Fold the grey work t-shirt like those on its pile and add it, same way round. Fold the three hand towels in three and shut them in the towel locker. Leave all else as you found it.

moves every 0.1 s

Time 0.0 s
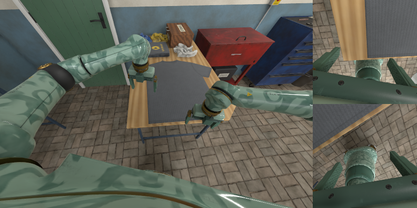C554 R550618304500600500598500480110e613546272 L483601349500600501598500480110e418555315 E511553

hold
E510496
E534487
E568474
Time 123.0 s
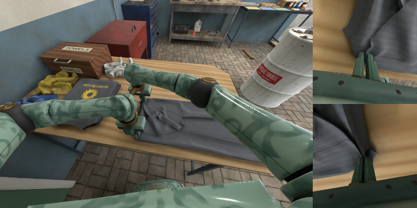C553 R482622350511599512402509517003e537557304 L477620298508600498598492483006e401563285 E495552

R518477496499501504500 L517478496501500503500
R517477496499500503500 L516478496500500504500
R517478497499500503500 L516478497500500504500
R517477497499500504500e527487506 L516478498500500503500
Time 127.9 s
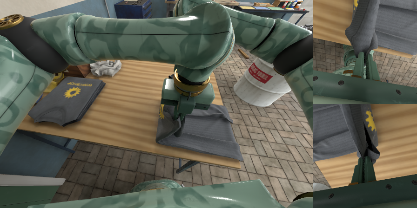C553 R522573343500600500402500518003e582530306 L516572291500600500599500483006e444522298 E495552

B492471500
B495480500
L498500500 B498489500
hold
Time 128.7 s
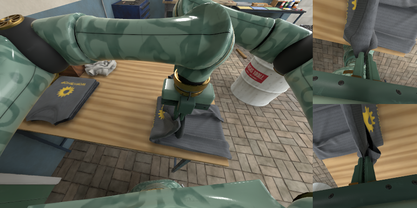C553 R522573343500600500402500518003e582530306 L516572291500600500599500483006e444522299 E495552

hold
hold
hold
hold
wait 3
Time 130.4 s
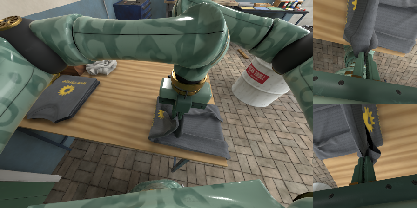C553 R521573344500600499402500520003e582530307 L515572292500600500598500481006e442522299 E495552

R498499502500501500500 L496499502500501500500 B497494505
R498499501 L496499501500501500500 B496493506
R497500502500501500500 L495500502500501500500 B496493507
R499500502500502500500 L496500502500501500500 B496492507
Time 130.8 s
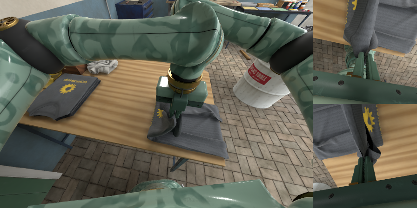C553 R520573345500600499402500521003e580529307 L513572293500600500598500480006e440522299 E495552

R498499503 L495499503500502500500 B496491507
R498499503501501500500 L496499503 B495491508
R498499503501502500500 L495499503500502500500 B495490508
R497499502500502500500 L494500503 B494489509
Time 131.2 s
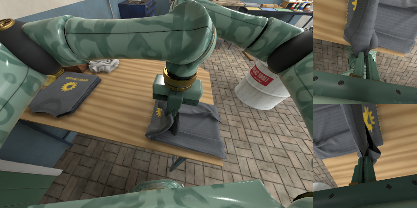C553 R519573346500600500403500524003e579529307 L511572295500600500597500477006e438523300 E495552

R498499503500502500500 L495500503500502500500 B494489509
R498500503500502500500 L494500503 B494489509
R497499504500502500500 L493499504500502500500 B494488510
R497499504500502500500 L493499505500502500500 B494488511
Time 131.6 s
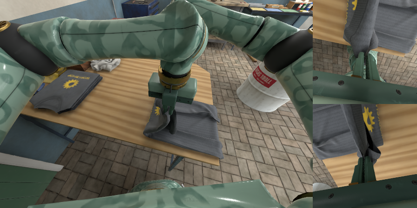C553 R518573348500600499403501526003e577529308 L508572296500600500597500474006e436524300 E495552

R497499504500502500500 L494499505500502500500 B493487511
R497500504500502500500 L493500505500502501500 B493487511
R497499504501502500500 L493500504500502501500 B493487511
R497499505501503500500 L493500505500502500500 B493486511
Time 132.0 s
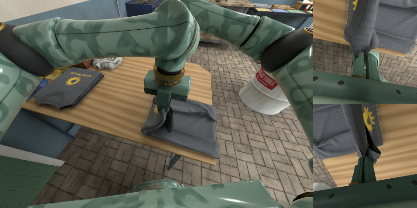C553 R517573350501600500404501529003e574529308 L505572299499600500596500471006e433524300 E495552

R497499504 L493499505500503500500 B493486512
R498499504500502501500 L493499506500503500500 B492485513
R497499505500503500500 L492500506500502500500 B492485512
R497500505500503500500 L493500505500502500500e493506500 B492485513
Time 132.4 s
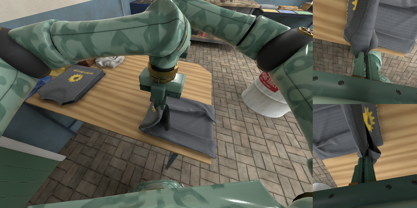C553 R516573352500600500406501533003e572529309 L502572302500600500595500468006e430526300 E495552

R497500505500502500500 L493499506500503500500e494506500 B492485513
R496499505500502500500 L492499507 B492485513
R497499505500503500500 L492500506500502500500 B492484513
R497499505501503500500 L493500506500503500500 B492484513
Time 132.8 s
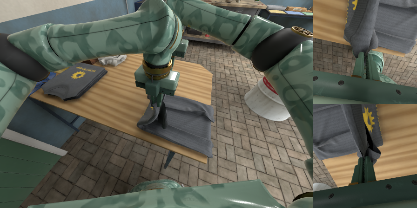C553 R515573355500600499407501537003e569529309 L499572305500600499593500464006e427528300 E495552

R497499505501502500500 L493499506501503500500 B492484513
R497499506500502500500 L492499507501503500500 B492484513
R497499506500503500500 L493500506500503500500 B492485513
R497500506500503500500 L493500507 B492484513
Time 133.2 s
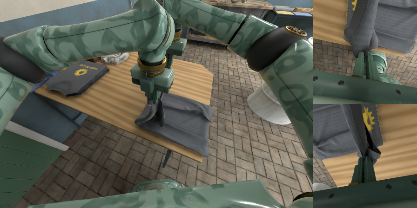C553 R513573358500600499409501540003e566529310 L496572308500600500592500460006e424529299 E495552

R498499505501503500500 L493499507500502500500 B492484513
R499499505 L494499507500503500500 B492485513
R497499505500502500500 L493500506500503500500 B492485513
R496499505500503500500 L492500507500502500500 B492485513
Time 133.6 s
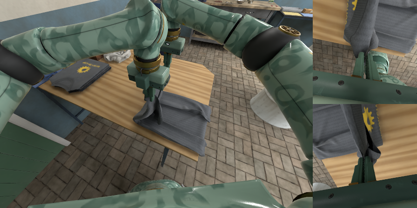C553 R512573360500600499410501543003e563529310 L493572311500600500590500457006e422530299 E495552

R498499505500503500500 L493499507500502500500 B492485513
R499499505500502500500 L494499507500503501500 B492485513
R498500505500502500500 L494499507 B492485513
R498500506501503500500 L494499506500502500500 B492485512
